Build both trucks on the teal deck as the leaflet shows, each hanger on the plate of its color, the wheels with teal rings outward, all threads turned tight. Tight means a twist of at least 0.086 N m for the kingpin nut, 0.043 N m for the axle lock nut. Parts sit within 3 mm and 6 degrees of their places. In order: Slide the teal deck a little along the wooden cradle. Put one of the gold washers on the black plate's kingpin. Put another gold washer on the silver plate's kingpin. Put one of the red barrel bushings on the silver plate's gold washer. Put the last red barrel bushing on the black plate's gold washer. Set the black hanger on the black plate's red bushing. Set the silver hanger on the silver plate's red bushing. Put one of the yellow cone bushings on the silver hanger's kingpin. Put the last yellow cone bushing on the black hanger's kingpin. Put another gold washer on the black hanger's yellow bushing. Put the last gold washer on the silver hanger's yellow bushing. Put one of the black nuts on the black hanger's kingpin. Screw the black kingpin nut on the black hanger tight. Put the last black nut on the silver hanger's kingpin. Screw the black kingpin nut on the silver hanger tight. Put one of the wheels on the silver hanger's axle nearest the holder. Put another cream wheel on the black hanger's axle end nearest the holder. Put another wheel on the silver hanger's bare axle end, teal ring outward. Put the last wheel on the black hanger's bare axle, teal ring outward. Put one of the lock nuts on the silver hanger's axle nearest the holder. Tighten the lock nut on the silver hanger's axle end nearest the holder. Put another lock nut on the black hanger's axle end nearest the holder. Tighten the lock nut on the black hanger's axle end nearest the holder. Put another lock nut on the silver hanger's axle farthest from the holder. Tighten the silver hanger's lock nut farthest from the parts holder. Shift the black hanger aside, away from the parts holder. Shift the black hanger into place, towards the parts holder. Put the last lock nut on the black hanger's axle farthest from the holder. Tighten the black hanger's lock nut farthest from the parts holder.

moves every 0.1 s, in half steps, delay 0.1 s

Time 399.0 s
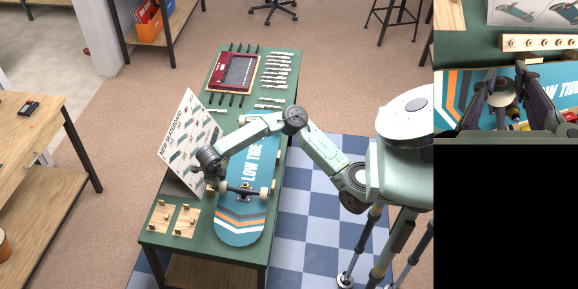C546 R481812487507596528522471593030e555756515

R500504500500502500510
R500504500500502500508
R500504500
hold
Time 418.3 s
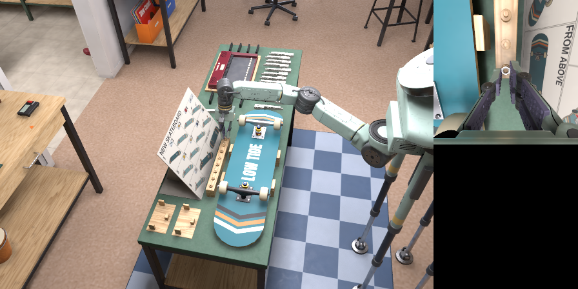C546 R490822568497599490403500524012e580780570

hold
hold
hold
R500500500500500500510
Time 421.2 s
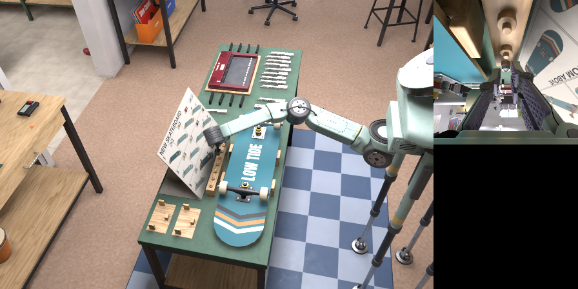C546 R489822564517571569403500524013e566773547

hold
hold
hold
hold
R503476501
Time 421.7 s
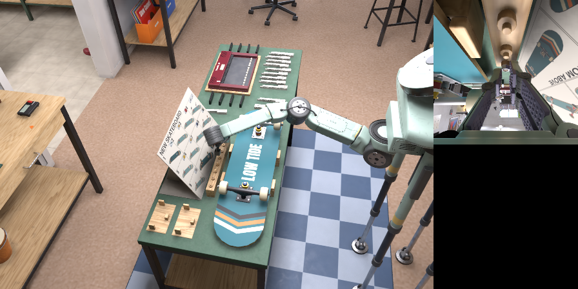C546 R489822564517571569403500524012e566773547

R509456499498498504500
R536452496490492511500
R564462497485486517500
R588472497481484522500
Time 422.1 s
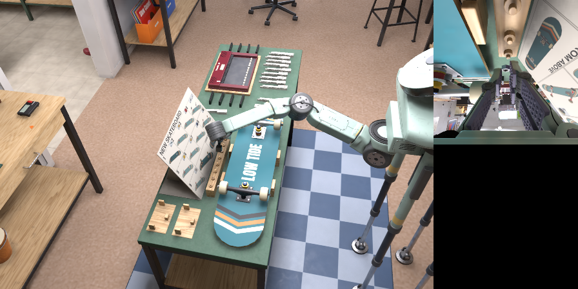C546 R492815564512573567402497521012e570768551

R593478493479482523500
R596482491479482523500e626472598
R598482490477482524500e624510599
R599482492478480526500e628530594
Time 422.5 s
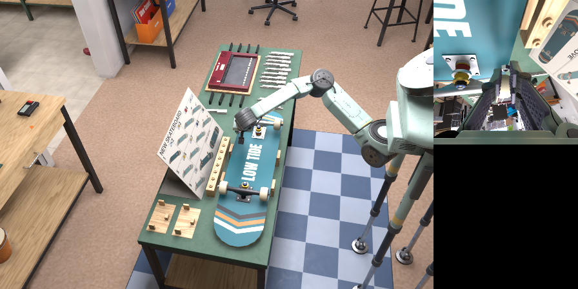C546 R510810563491581558402482509012e594757573

R597482493478480526500e633530579
R583484493481484522500e619526557
R565488494483492518500
R538494497476528525500
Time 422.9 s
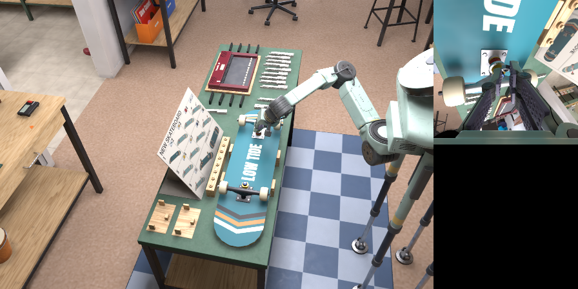C546 R530806561469585543406465499012e620763589

R513498499466570536500
R500502500460592542500
R497502499457600544500
R500500500457598544500
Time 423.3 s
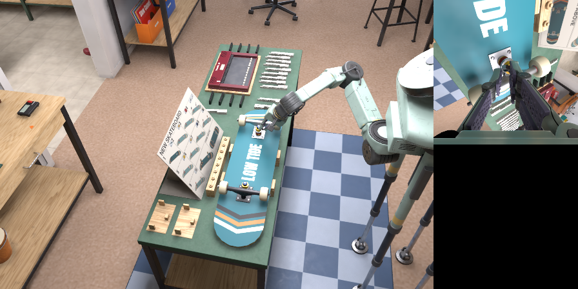C546 R534806560464585538425449542012e627766592

R500500500458598543500e498502501
R500500500460598545500
R500500500458602546500
R500500500458600546500
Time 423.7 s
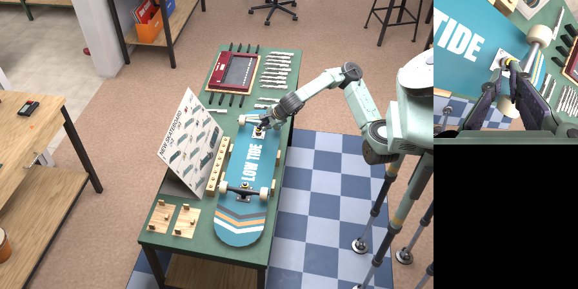C546 R534806560464585538490456589012e627767593

R502500499458594543500
R518496498468560532500
R538492497481518519500
R561488495485494517500
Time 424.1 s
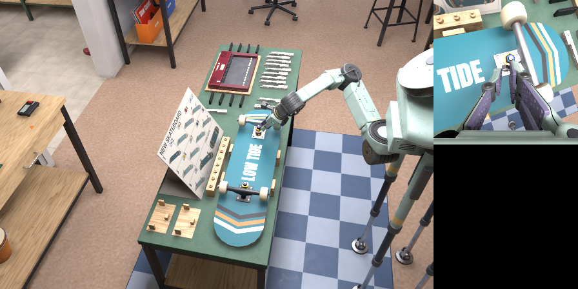C546 R536805560462585537553488584012e628770594

R574486493484486520500
R579488497482482523500
R575494502481480522500
R566506510481480522500
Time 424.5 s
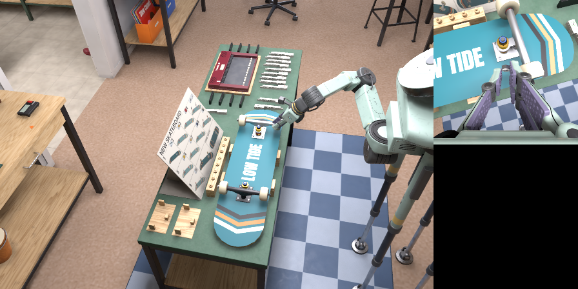C546 R550803559448582524548505588012e648781598

R553518521481480522500
R538532530482482521500
R527540539483482522500
R517542539486486519500
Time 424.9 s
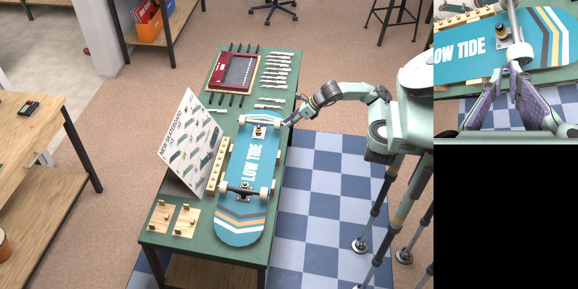C546 R561806563433574505533523591012e671808595

R510538534488490515500
R504524521494494509500
hold
hold
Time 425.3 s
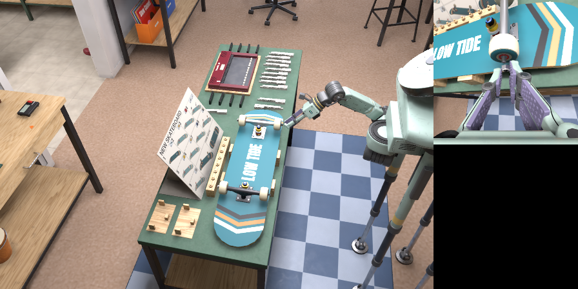C546 R564813570425566493522535591012e679829586

hold
R493500497
R487498494
R490498495
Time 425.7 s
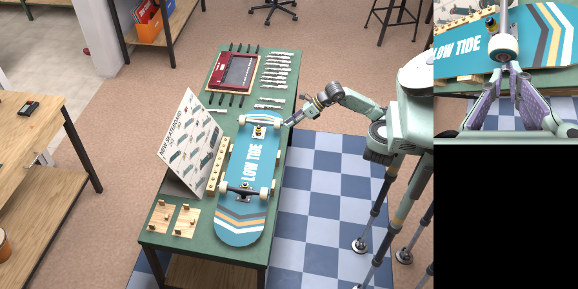C546 R564813570425566493522534591012e679829587

R496500498500502500500
hold
hold
R498498501
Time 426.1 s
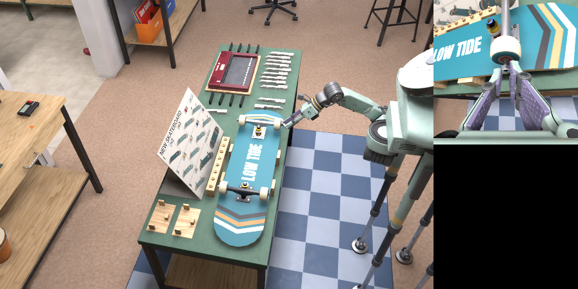C546 R562813569425566494523534591012e678828587

R497498499
R494498502
R489500502
hold
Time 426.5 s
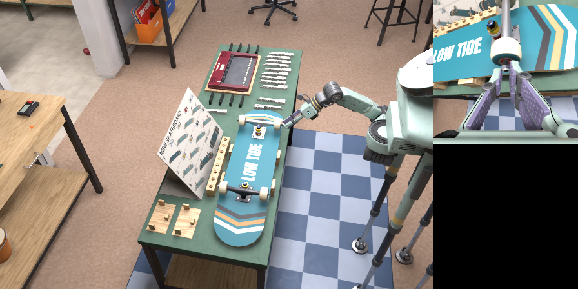C546 R561813569425566494523534591012e677828588

hold
hold
R498500501500500500510
R498500501500500500508
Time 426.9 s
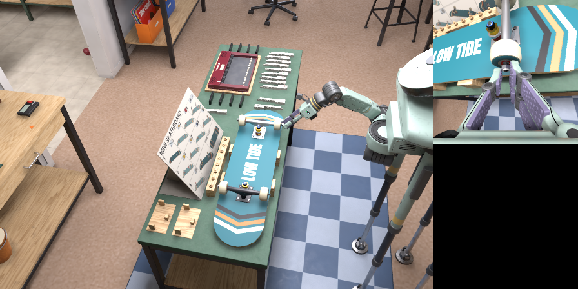C546 R561813569425566494523534591012e676827588

hold
hold
hold
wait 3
R516492499
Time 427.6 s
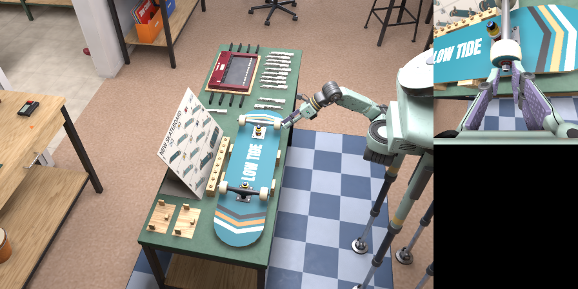C546 R561813569425566494523534591020e676827588

R534484497
R543480497
R538482497506494501518
R525488498534468502500
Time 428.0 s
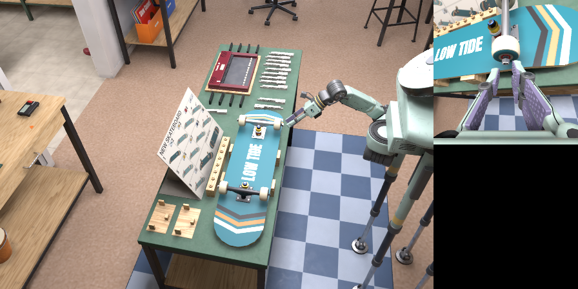C546 R566810569425566494523534591020e680827587

R510494501565442506500
R500500500583428507500
R500502500584426506500
R500500500584424506500
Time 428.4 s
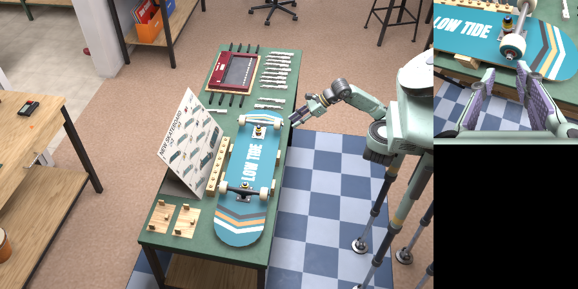C546 R569809569425566494489497599038e682828586

R500500500585424508500
R500500500585424508500
R499500498587424507500
R500500500587424507500
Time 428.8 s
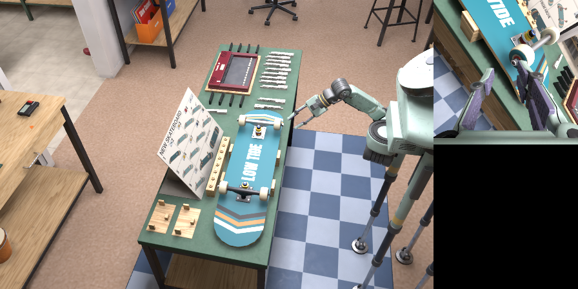C546 R569809569425566494445443561038e681829586

R500500500587424507500
R500500500585424508500
R500500500587422507500
R500500500585424508500
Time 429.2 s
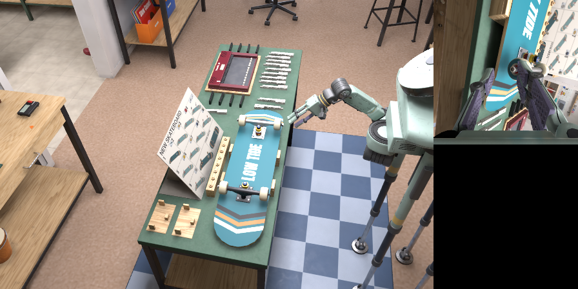C546 R569809569425566494435425483038e679830586

R500500500585424508500
R500500500585424508500
R498500501580430506500
R493498500552454496500
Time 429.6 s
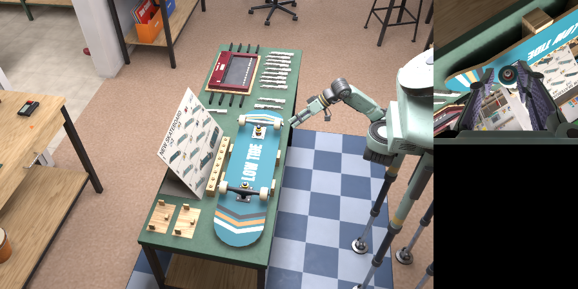C546 R569809569425566493468456416038e678831586

R490494499523480483500
R485492498505496471500
R482492497504500465500
R479492497503500463500
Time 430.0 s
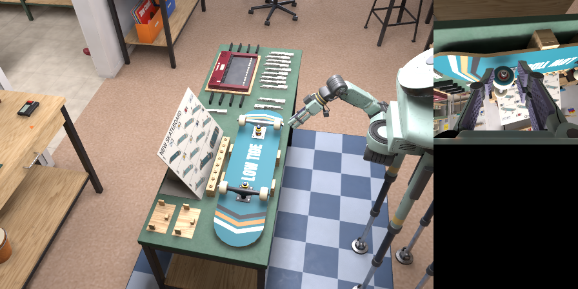C546 R567808569434575494485479403038e673821592

R479490497503500463500
R480490498503500463500
R480490498504500462500
R477490498504502462500e444380502
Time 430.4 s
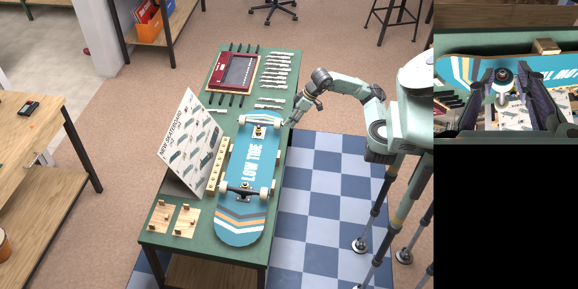C546 R563806568456590495480485403038e660801598

R479490497504500462500e455376493
R480488498504500462500e447382484
R480488498504500465500e437414483
R483490499502500470500
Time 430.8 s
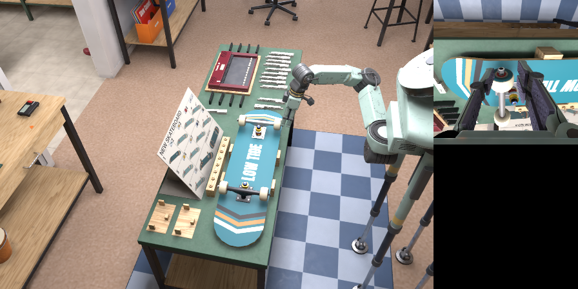C546 R559804568482598498477494403038e648777597

R487492499502500477500
R493494500503500486500
hold
hold
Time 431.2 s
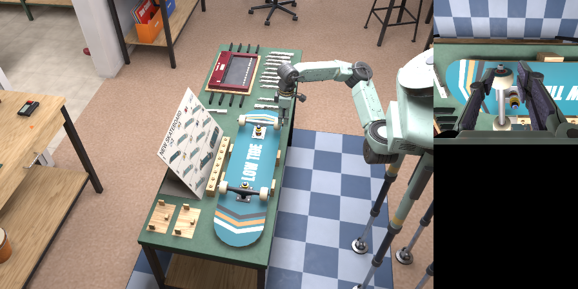C546 R556802567500600500477500403038e638769595

hold
R500518500
R502534499500502500500
R502544499
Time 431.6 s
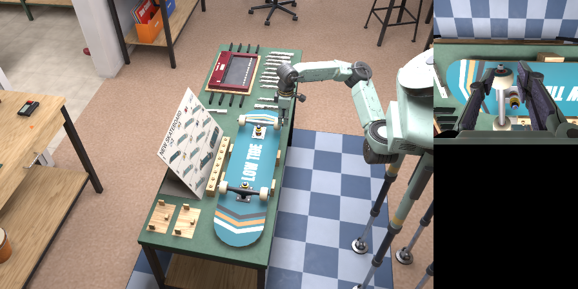C546 R556803567500600500477500403038e638769595

R500538500
R500524500
R500510500498500501500
hold
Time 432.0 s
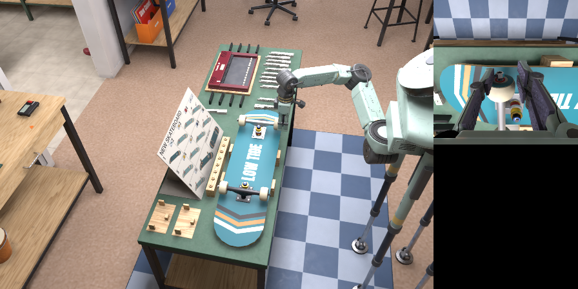C546 R556810567500600500476500403038e638773596

R500500500500500500487
hold
hold
hold
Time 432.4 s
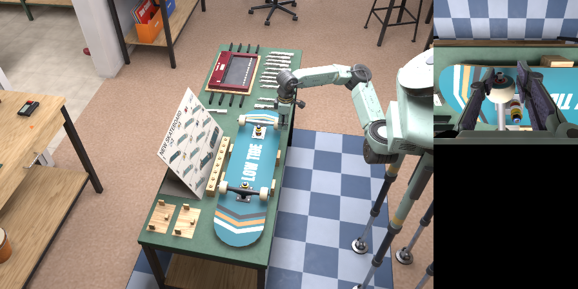C546 R556811567500600500476500403034e639773596

hold
hold
hold
hold
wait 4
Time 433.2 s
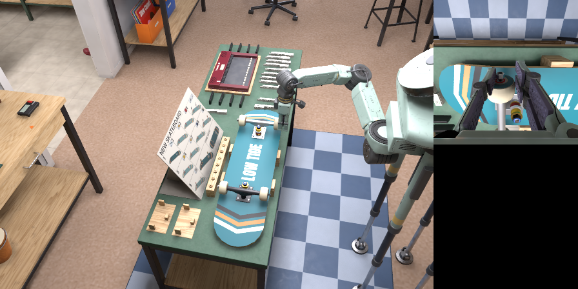C546 R556811567500600500476500403032e639773596

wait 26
R500500500500500500504
hold
R500500500500502500490
hold
hold
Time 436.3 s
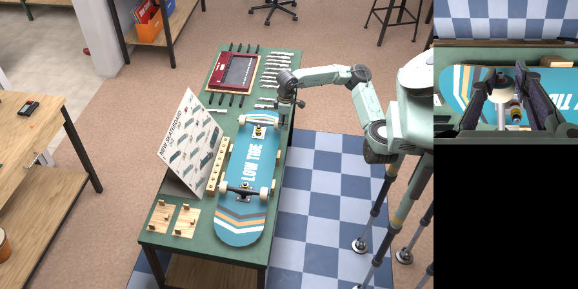C546 R556810567500600500476500403032e639773596

hold
R500500500500500500504
hold
hold
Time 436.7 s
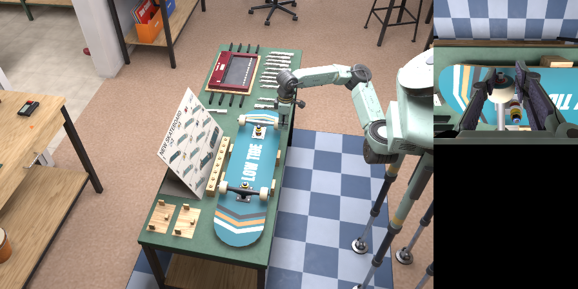C546 R556810567500600500476500403032e639773596

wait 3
R500502500
R498514501
R498530501
R498542501500502500490
R498546501497502499500
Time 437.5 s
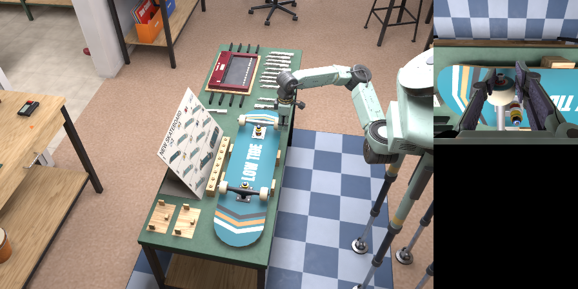C546 R556813567500600500477500403032e639774596

R498530497483502503500
R498516497471502507510
R498506497475502506507
R499500498494502502500
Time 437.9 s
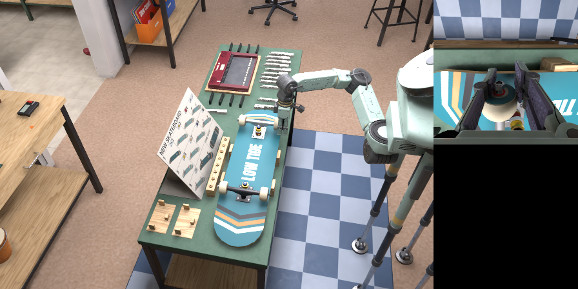C546 R556818567497599490477489403030e641781598

R501470502514502496500
R502446503531500492490
R501464502539500490500
R500502500535500492500
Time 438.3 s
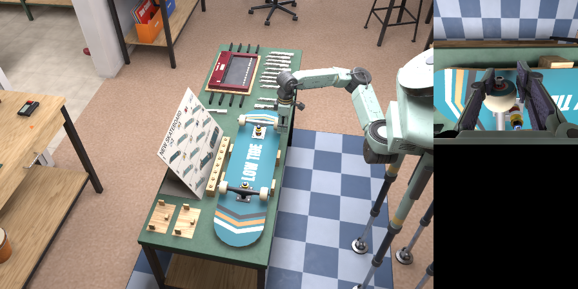C546 R556813567499600496476496403034e639776597

R501532502508500497500e499496498
R501544502477500505500
R500534500461502510500
R498516497461502510508
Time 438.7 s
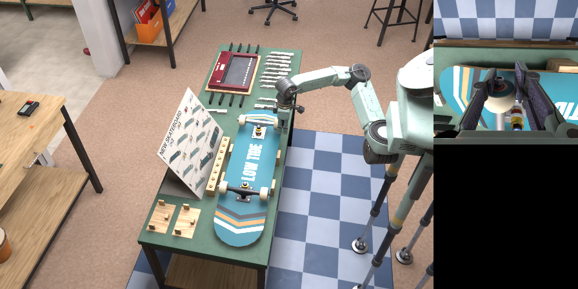C546 R556817567501600504476504403030e638774596

R499504498475500506500
R500498500492500503500
R501470502514500496500
R502446503531500492490
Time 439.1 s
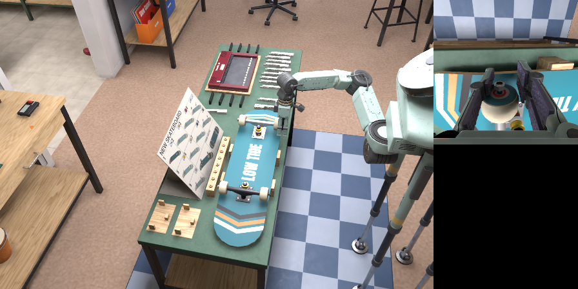C546 R556819567496599486476486404038e642782598

R501464502539500490500
R500502500535500492500
R500534500508500497500
R499544503479500504500
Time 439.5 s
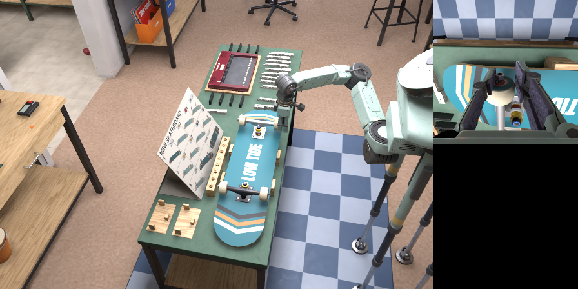C546 R556813567502600509476510403031e637770595

R500534500461502510500
R498516497461502510508
R499504498475500506500
R500498500492500503500
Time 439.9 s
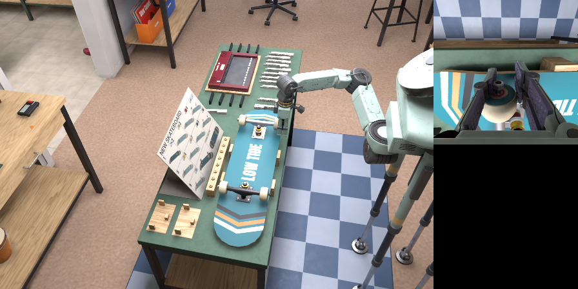C546 R556819567498599490476490403031e641781598

R501470502512500497500
R502444503531500492490
R501464502539500490500
R500504500535500492500
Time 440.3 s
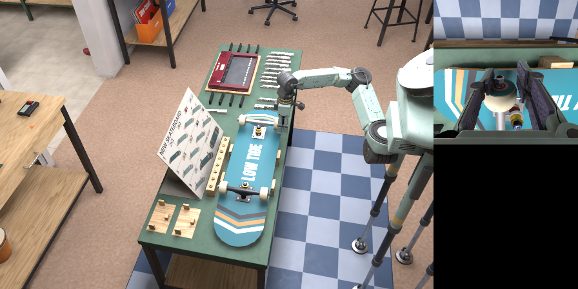C546 R556813567499600496476496403037e640776597

R499534503508500497500
R499544503479500504500
R500534500461502510500
R499518498461502510508e533558515
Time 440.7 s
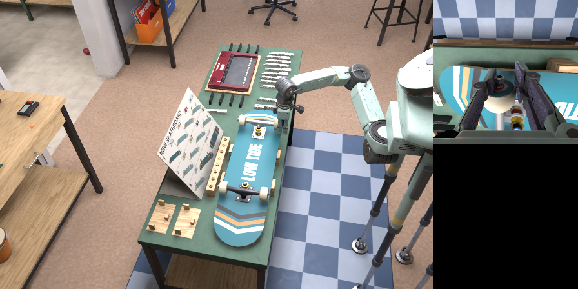C546 R556817567501600504476504403030e638774596

R499506498475502506500
R500498500
R501470502512500497500
R503446505531500492490
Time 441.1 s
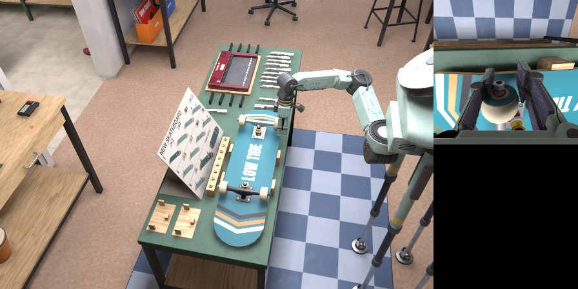C546 R556819567497599486476486404038e642782598

R501462502539500490500
R500502500535500492500
R498534501508500497500
R499544503479500504500
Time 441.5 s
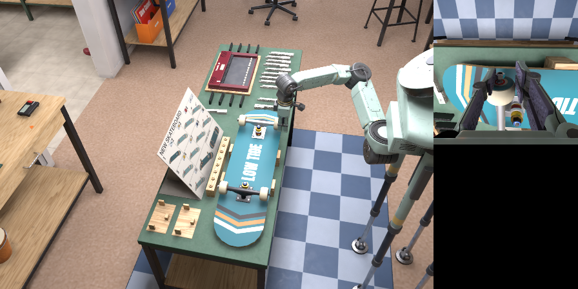C546 R556813567502600509476510403032e637770595

R500534500463500509500
R499516498461500510508
R499504498474502507500
R500498500492502503500
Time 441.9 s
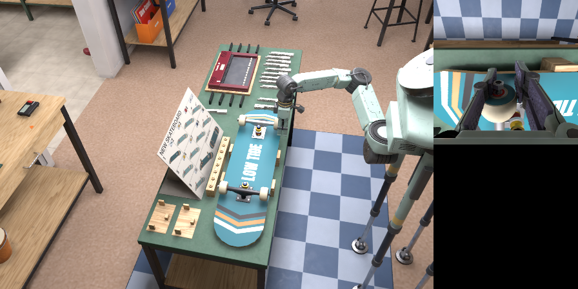C546 R556819567498599490477490403032e641781598

R501470502514500496500
R502444503528500492500
R501454502523500495500
hold
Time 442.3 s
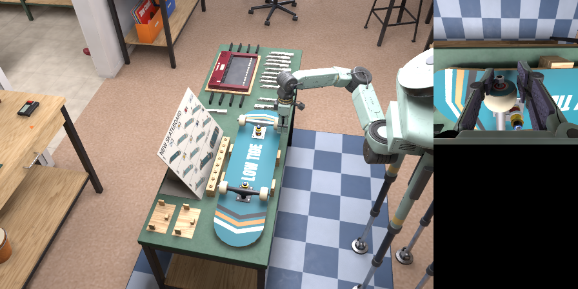C546 R556813567499600496476496403038e640776597

hold
R500500500
hold
hold
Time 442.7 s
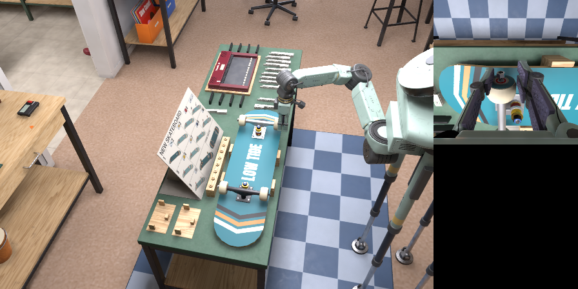C546 R556811568500600500476500403038e639773596

hold
hold
R500512500516500495487
R500522500526500493500e481468488
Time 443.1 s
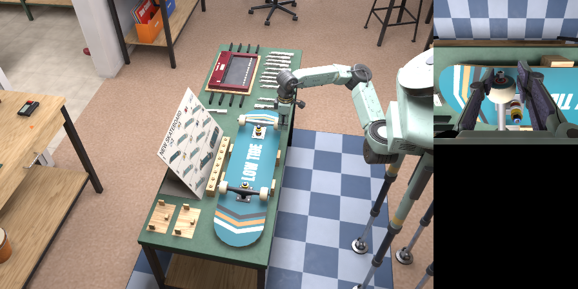C546 R556811567500600500476500403038e639773596

R499536498508500497500e497498499
R498540501478500507500
R500530500461500510500
R498514497461500510508
